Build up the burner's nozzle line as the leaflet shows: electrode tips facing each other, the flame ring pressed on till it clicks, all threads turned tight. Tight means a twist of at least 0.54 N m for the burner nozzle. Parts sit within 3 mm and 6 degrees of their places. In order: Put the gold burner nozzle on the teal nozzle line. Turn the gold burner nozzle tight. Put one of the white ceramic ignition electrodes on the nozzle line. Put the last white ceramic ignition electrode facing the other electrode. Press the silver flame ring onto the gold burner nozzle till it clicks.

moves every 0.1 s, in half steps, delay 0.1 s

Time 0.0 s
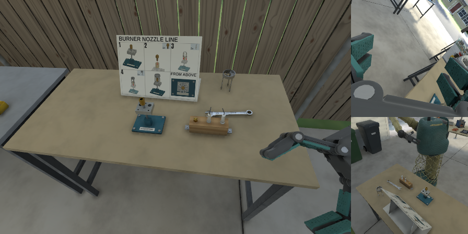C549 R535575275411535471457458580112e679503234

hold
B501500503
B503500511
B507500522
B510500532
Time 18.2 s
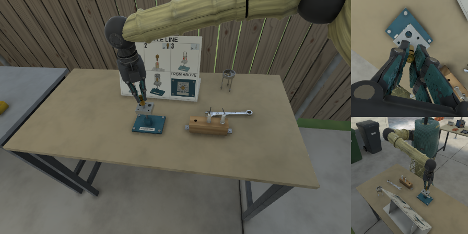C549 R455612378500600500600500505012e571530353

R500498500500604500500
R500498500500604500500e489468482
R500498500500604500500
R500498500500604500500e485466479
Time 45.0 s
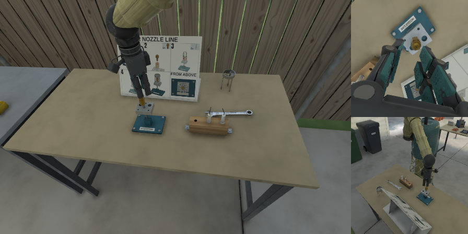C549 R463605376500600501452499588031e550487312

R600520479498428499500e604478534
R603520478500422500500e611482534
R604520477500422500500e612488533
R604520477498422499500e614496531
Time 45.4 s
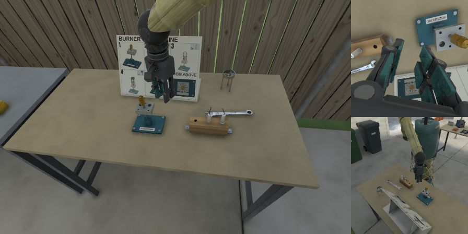C549 R486609372499600501413499550031e574483319

R604520477498422499500e616502531
R605520478500422497500e616508528
R605520478500422497500e618514525
R603520478498422499500e618520522
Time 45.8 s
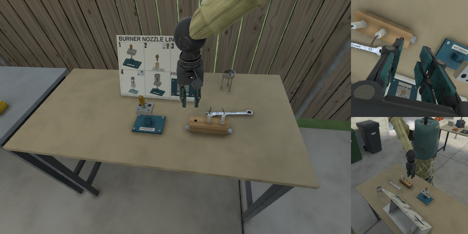C549 R509614367500600501400500491031e600484325

R601520480500426500500e617522516
R594518480500442500500e604520507
R581516480500460497500e584516500
R559512487500480497500
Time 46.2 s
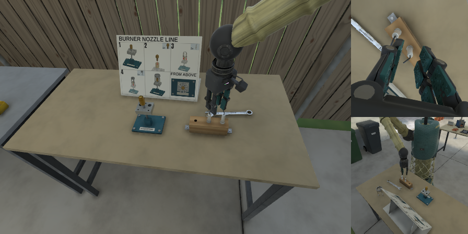C549 R531618362499600500417499444031e624489327

R538508493
hold
R503500500
hold
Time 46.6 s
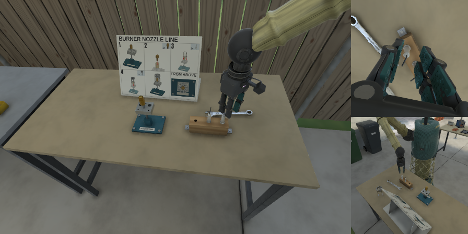C549 R538620361499600500420500440031e628489326

hold
R500514500500500500494
R499532502
R499552502
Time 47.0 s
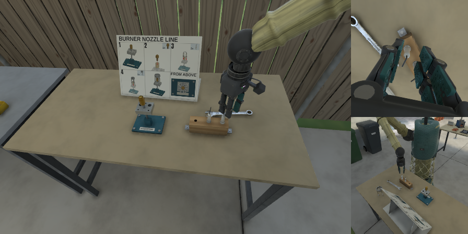C549 R538622361500600500420500440026e626490328

R499562502e473520527
R500554500e477520525
R501536498e484514515
R501518498e491506506
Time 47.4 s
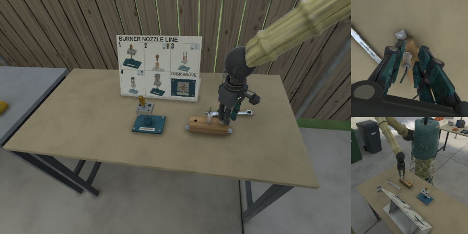C549 R538634361500600500420500440025e621494333

Re496502502
R498498499
hold
R498500499500500500475
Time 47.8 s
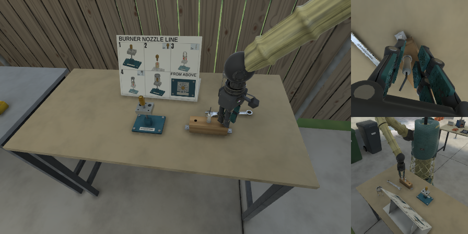C549 R538635361500600500420500440025e621494333

hold
hold
hold
hold
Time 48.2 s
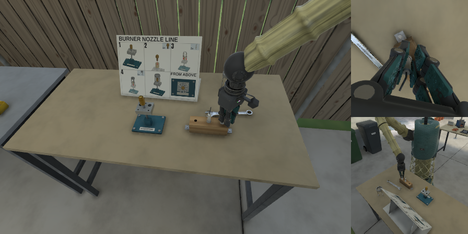C549 R538635361500600500420500440012e621494333

hold
R500484500
R500466500
R500450500e524486481
R500440500e529484477
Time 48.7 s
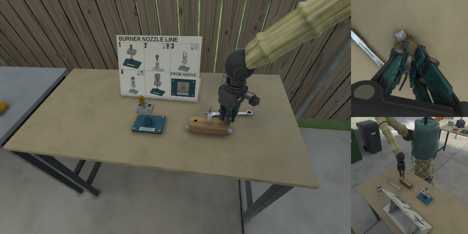C549 R538630361500600500420500440012e624491330

R498436499e529482474
R496430499500496500500e526482475
R483422500501486498500e521484478
R464420501501476498500
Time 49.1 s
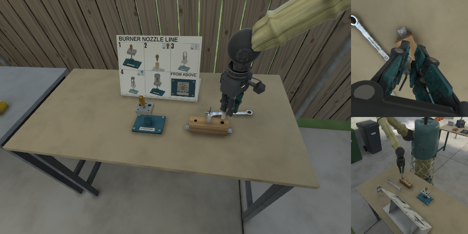C549 R537613361500600501423500436012e630487325

R437440501498466499500
R413462503498458499500
R398484507500452500500e434522539
R392496508499452502500e430532545
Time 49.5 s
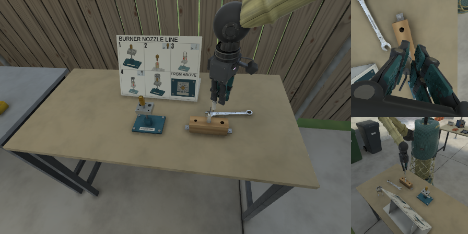C549 R519603362501600500447501416012e620489328

R392498515500452503500e424536543
R392498522502452501500e422538539
R394500529502452501500e420542538
R397500536500452503500e421544536
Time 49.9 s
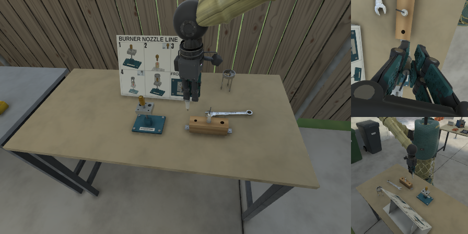C549 R495603367501600500481500402012e602497337

R399498543500452503500e422548535
R403498548502452501500e422552532
R410500548502462501500e425550524
R422502545502474501500
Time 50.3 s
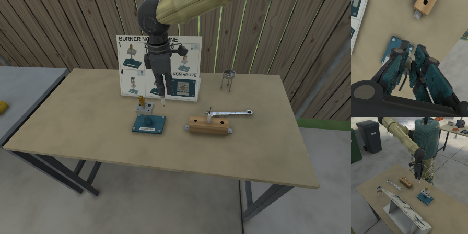C549 R477602375501600499512499401012e585508344

R442500535502486501500
R463500523
R485500511
hold
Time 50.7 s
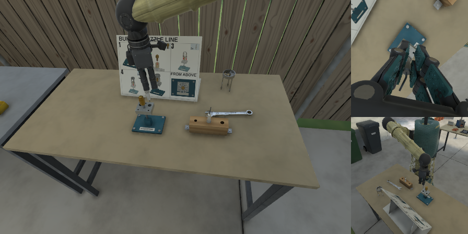C549 R465602382501600500521499402012e576513345

R500498500502500501500
hold
hold
hold
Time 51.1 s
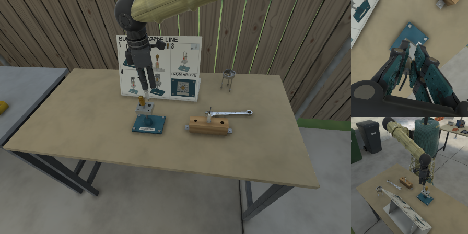C549 R465602382500600500521500402012e576513345

R500512500
R500524500
R500530500
R500528500
